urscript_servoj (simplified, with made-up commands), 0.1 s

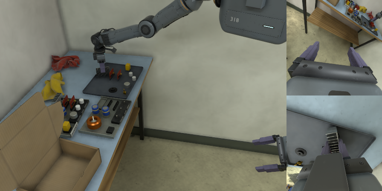R joints 14 44 72 28 3 -75 -39, 179 -836 59, 0 0 -100, -66 -76 0, 29. L joints 15 70 -58 108 -20 17 -124, 380 208 155, 29 -80 -52, -83 -48 29, 94. Torso joints 598. Base. Camera 1125 301 921, -61 -52 -60, -63 78 -4
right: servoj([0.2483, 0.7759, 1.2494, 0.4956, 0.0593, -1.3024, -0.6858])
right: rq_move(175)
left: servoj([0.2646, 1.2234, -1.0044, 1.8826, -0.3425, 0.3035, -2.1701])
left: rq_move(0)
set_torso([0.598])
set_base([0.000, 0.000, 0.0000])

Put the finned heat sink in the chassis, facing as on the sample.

right: servoj([0.2385, 0.7542, 1.2541, 0.5591, 0.0629, -1.3430, -0.6886])
right: rq_move(255)
set_base([0.000, 0.000, 0.0005])
